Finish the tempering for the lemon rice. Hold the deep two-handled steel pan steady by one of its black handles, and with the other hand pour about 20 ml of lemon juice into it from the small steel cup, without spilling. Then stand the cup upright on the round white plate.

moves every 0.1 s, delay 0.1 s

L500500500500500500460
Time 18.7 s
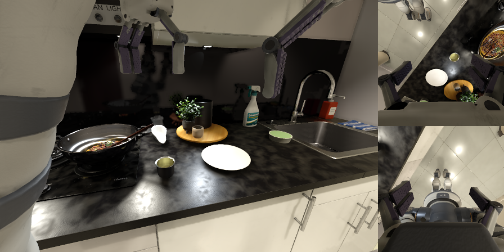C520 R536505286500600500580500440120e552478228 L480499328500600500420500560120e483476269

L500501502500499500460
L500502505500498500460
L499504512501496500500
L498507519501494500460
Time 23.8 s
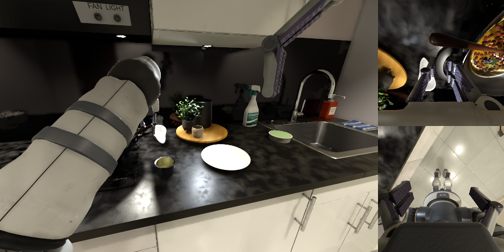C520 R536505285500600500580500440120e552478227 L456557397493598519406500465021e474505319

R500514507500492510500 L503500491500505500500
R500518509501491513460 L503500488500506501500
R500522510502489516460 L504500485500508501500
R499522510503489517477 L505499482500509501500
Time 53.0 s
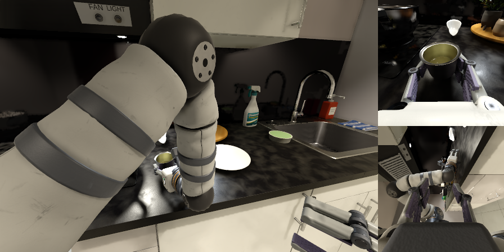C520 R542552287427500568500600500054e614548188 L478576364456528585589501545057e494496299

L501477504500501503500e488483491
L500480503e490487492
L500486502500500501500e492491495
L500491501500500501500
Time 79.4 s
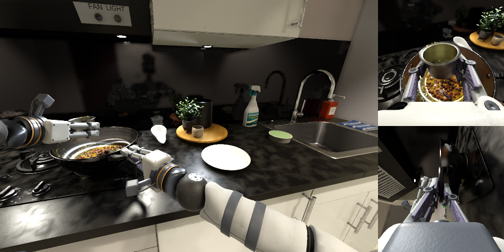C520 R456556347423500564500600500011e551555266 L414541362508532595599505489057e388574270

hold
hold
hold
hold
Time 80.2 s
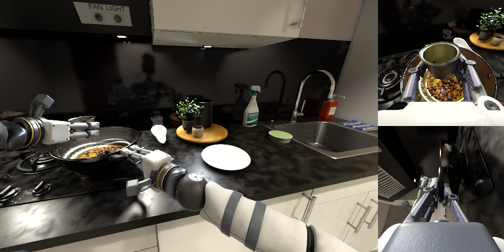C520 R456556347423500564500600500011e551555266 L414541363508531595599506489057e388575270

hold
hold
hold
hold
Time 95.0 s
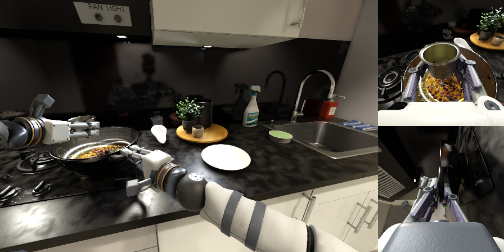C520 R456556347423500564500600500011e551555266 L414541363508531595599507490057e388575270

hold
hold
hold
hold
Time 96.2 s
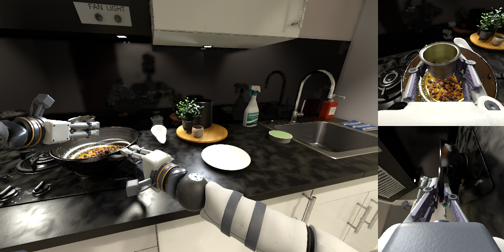C520 R456556347423500564500600500011e551555266 L414541363508531595599507490057e388575270

hold
hold
hold
hold
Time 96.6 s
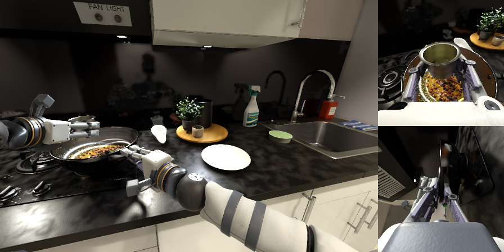C520 R456556347423500564500600500011e551555266 L414541363508531595599507490057e388575270

hold
hold
hold
hold
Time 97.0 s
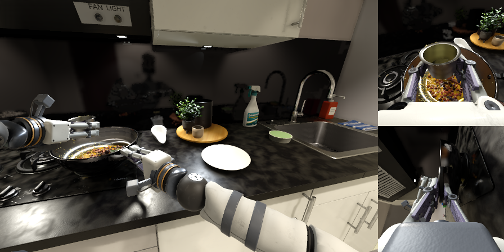C520 R456556347423500564500600500011e551555266 L414541363508531595599507490057e388575270

hold
hold
hold
hold
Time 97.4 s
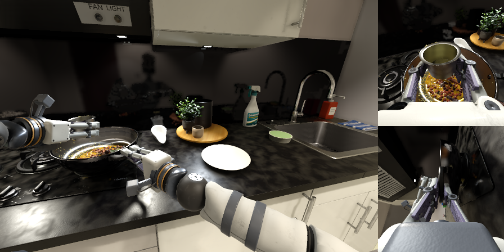C520 R456556347423500564500600500011e551555266 L414541363508531595599507490057e388575270

hold
hold
hold
hold
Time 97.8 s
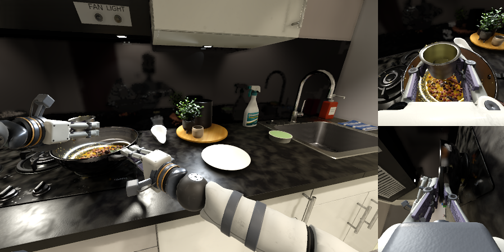C520 R456556347423500564500600500011e551555266 L414541363508531595599507490057e388575270

hold
hold
hold
hold
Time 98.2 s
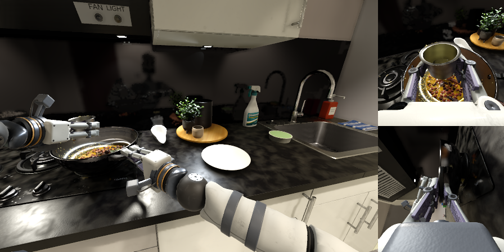C520 R456556347423500564500600500011e551555266 L414541363508531595599507490057e388575270

hold
hold
hold
hold
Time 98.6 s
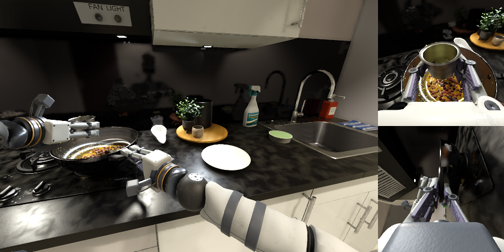C520 R456556347423500564500600500011e551555266 L414541363508531595599507490057e388575270

hold
hold
hold
hold
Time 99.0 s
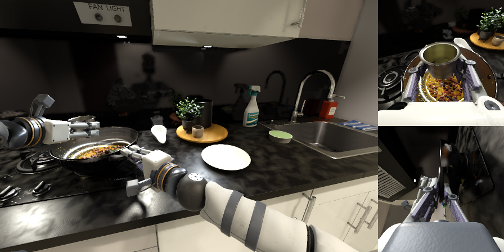C520 R456556347423500564500600500011e551555266 L414541363508531595599507490057e388575270

hold
hold
hold
hold
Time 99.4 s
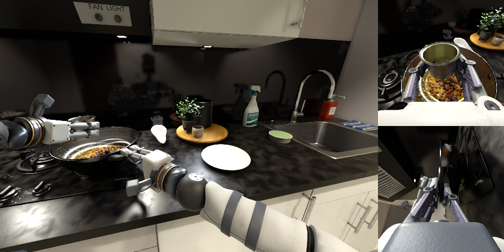C520 R456556347423500564500600500011e551555266 L414541363508531595599507490057e388575270

hold
hold
hold
hold
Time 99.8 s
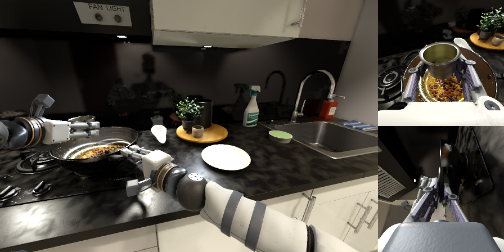C520 R456556347423500564500600500011e551555266 L414541363508531595599507490057e388575270

hold
hold
hold
hold
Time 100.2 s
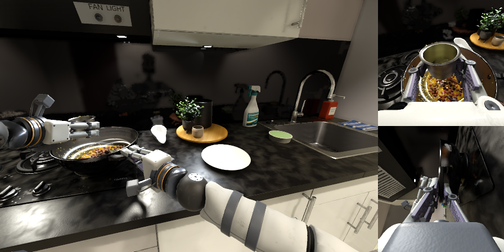C520 R456556347423500564500600500011e551555266 L414541363508531595599507490057e388575270

hold
hold
hold
hold
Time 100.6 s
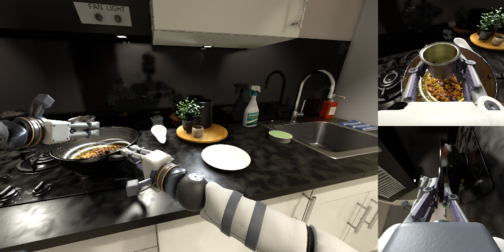C520 R456556347423500564500600500011e551555266 L414541363508531595599507490057e388575270

hold
hold
hold
hold
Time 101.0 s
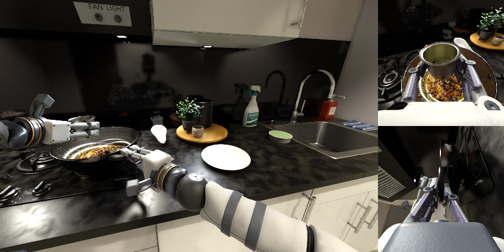C520 R456556347423500564500600500011e551555266 L414541363508531595599507490057e388575270

hold
hold
hold
hold
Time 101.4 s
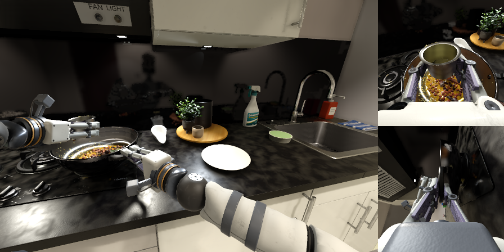C520 R456556347423500564500600500011e551555266 L414541363508531595599507490057e388575270

hold
hold
hold
hold
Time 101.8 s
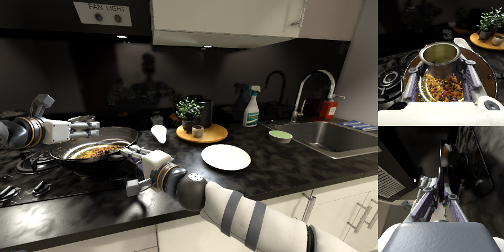C520 R456556347423500564500600500011e551555266 L414541363508531595599507490057e388575270

R500500500500500500540
R500500500500500500540
R500500500500500500540
R500500500500500500540
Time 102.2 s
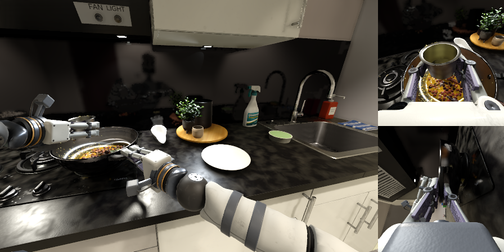C520 R456556347423500564500600500011e551555266 L414541363508531595599507490057e388575270

R500500500500500500540
R500500500500500500524
hold
hold
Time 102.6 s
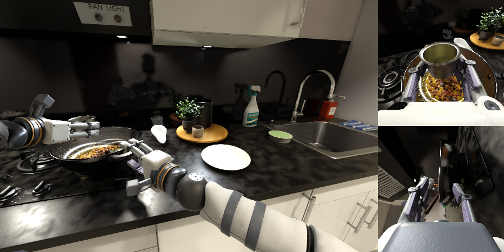C520 R456556347423500564500600500054e551555266 L414541363508531595599507490057e388575270

R501500500 L501500500
R503500498 L502499501
R506500495 L503498503
R511500490 L505496507500499499500
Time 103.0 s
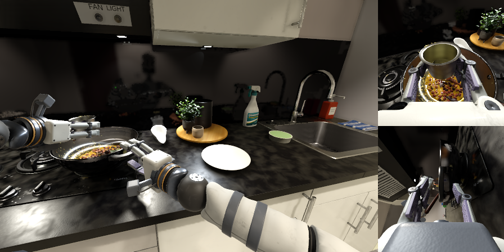C520 R456556347423500564500600500054e552555266 L415541363508531595599507490057e388574270

R517500485 L508495511500498499500
R526500480 L513493515501496499500
R533500476 L518491519501495500500
R540499471 L524490522501495500500
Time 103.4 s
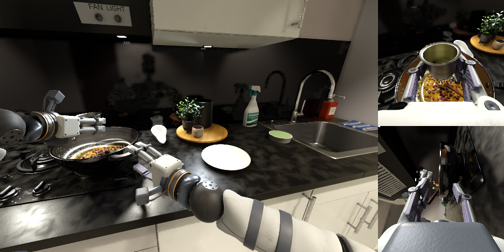C520 R464556340423500564500600500054e561556264 L418539368505530595600505493057e387571275

R544499468 L528489525500495499500
R547498466 L534490528501494499500
R548498467500500500500 L539491530501494499500
R549498467 L545494530501495498500
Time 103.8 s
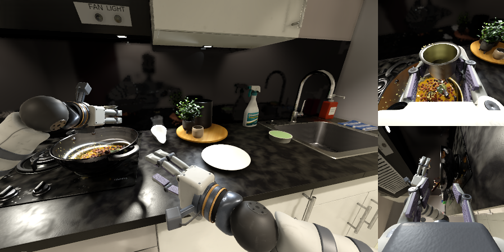C520 R481555328424500565500600500054e579557255 L430535378498530595600505501057e387560288

R549498467500500500500 L549496530501496498500
R549497467500500500500 L551500525501497498500
R549497467 L553504521501498498500
R549497467500500500500 L555509515501498498500
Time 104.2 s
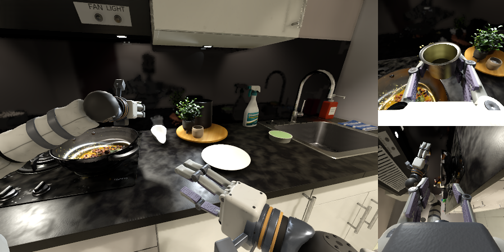C520 R497554316424500565500600500054e597556240 L446534388493529595600503506057e395544305

R548497467500500500500 L556512511
R545497470 L556514507501499499500
R541497473500500500500 L556515505
R534498478 L556516502501500499500
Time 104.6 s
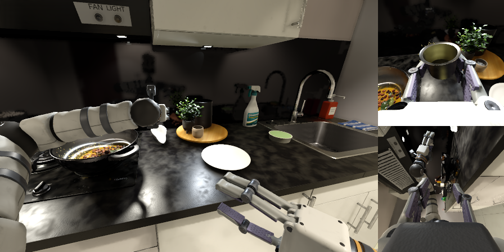C520 R516553303425500566500600500054e609553220 L467538393491528596600501509057e408532318

R528499482500500500500 L556518500500500499500
R519499488 L555519496500501498500
R512499492 L554520494
L553522490501502499500
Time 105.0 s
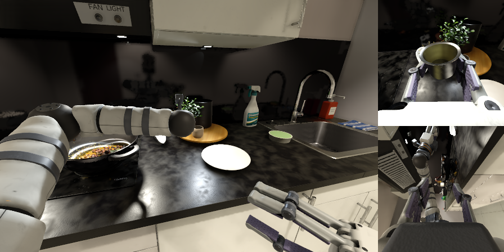C520 R527553296425500566500600500054e613550206 L488544393491527596600499510057e427525327

R502500499 L552523487501504499500
L551524485501505498500
L550525484500506498500e543497503
L547526484500506498500e543495500
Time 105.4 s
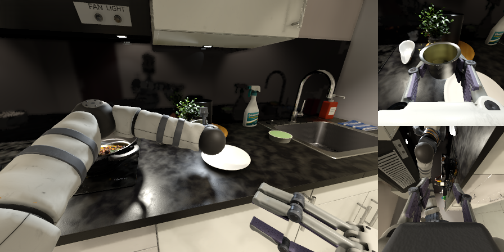C520 R529553295425501566500600500054e613550204 L511554387496526596600497505057e446524331

L544527485500506498500e543493497
L539530488500505499500e541498496
L534529492500504499500e539501495
L525527496e531506496
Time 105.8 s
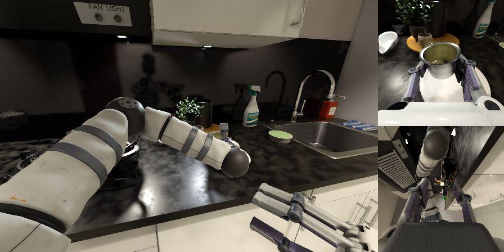C520 R529553295425500566500600500054e613550204 L528565382503525597600495498057e463522330

L519527499
L513523501
L509518502e516504496
L505513502e512500496
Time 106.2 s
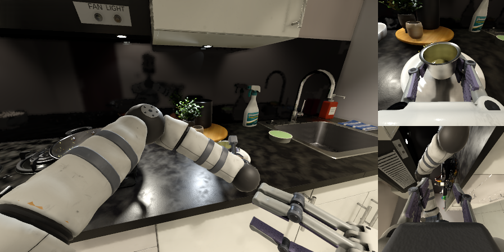C520 R529552295425501566500600500054e613550204 L534574382504526597600494498057e473526329

L502507501
L501504500
hold
hold
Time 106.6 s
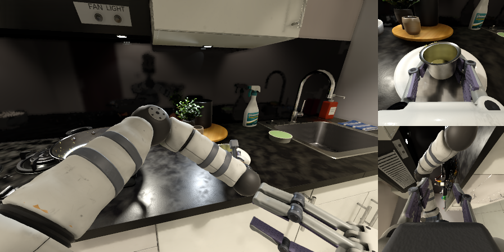C520 R529553295425500566500600500054e613550204 L536578382504526597600494497057e477526328

hold
hold
hold
hold
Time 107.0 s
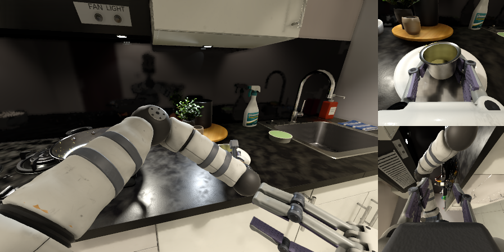C520 R529553295425500566500600500054e613550204 L536578382504526597600494497057e477526328

hold
hold
hold
hold
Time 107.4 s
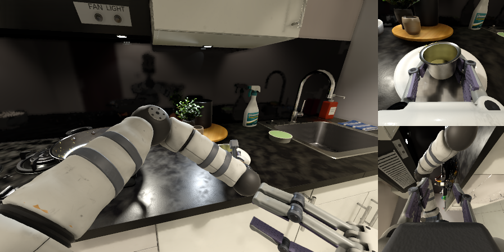C520 R529553295425500566500600500054e613550204 L536578382504526597600494497057e477526328

hold
hold
hold
hold
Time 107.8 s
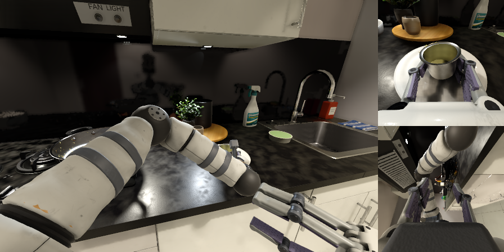C520 R529553295425500566500600500054e613550204 L536578382504526597600494497057e477526328

hold
hold
L500501500
L500503500
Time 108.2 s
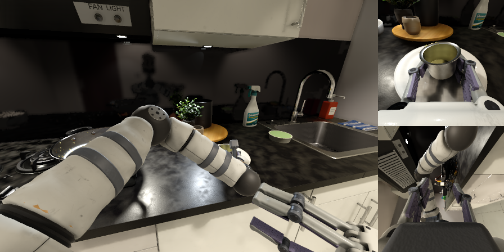C520 R529553295425500566500600500054e613550204 L536578382504526597600494497057e477526328

L500505500
L500505500
L500500500
hold
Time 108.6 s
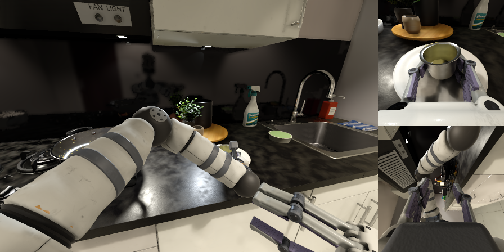C520 R529552295425500566500600500054e613550204 L536579382504525597600494497057e477527328

hold
hold
hold
hold
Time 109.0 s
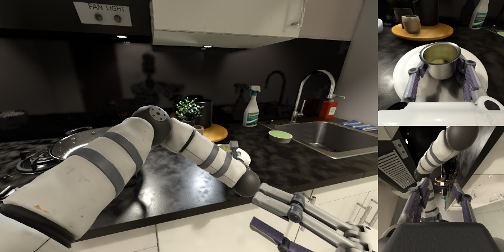C520 R529553295425500566500600500054e613550204 L536579382504526597600494497057e477527328

hold
hold
hold
hold
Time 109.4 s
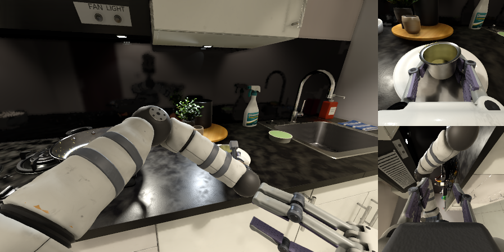C520 R529553295425500566500600500054e613550204 L536579382504526597600494497057e477527328

hold
hold
hold
hold
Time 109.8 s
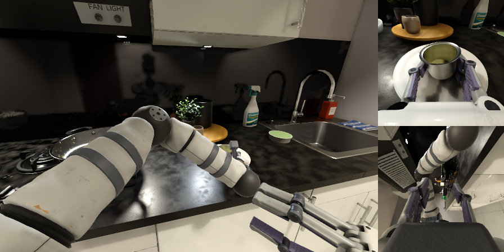C520 R529553295425500566500600500054e613550204 L536579382504526597600494497057e477527328

hold
hold
hold
hold
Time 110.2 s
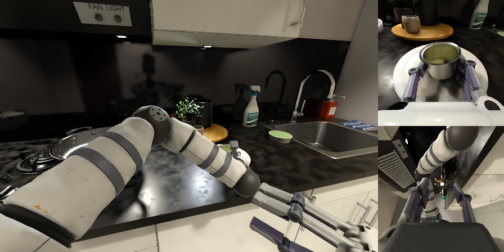C520 R529553295425500566500600500054e613550204 L536579382504526597600494497057e477527328

hold
hold
hold
hold
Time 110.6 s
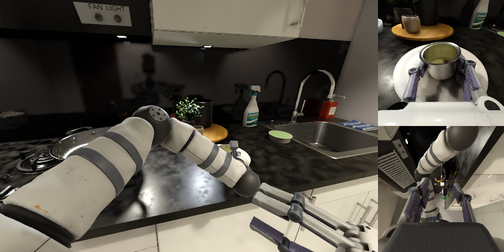C520 R529553295425500566500600500054e613550204 L536579382504526597600494497057e477527328

hold
hold
hold
hold
